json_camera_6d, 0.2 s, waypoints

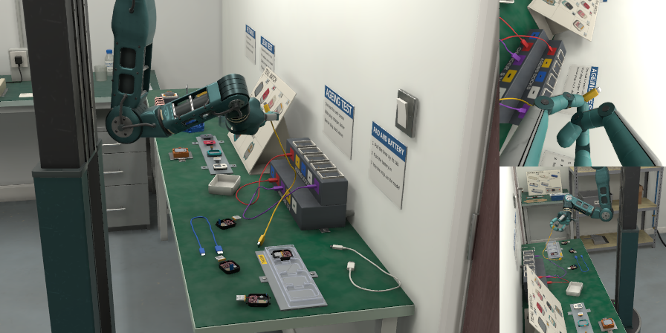R 46 -135 1702, 51 -10 86, 49 -78 -38, 7, tips 0 -7 146, -18 -11 98, -6 3 147. Base. Camera 775, 1 -94 -35
{"arm": {"position": [0.046, -0.135, 1.702], "rotation": [-0.708, -0.613, 0.351, 0.491, -0.784, -0.381], "gripper": 0.007, "thumb": [0.000, -0.007, 0.146], "index": [-0.018, -0.011, 0.098], "middle": [-0.006, 0.003, 0.147]}, "base": [0.000, 0.000, 0.000]}

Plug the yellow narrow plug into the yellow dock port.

{"arm": {"position": [0.052, -0.130, 1.715], "rotation": [-0.605, -0.703, 0.373, 0.581, -0.711, -0.397], "gripper": 0.007, "thumb": [0.000, 0.005, 0.138], "index": [-0.019, -0.011, 0.099], "middle": [0.008, -0.004, 0.136]}, "base": [0.000, 0.000, 0.000]}
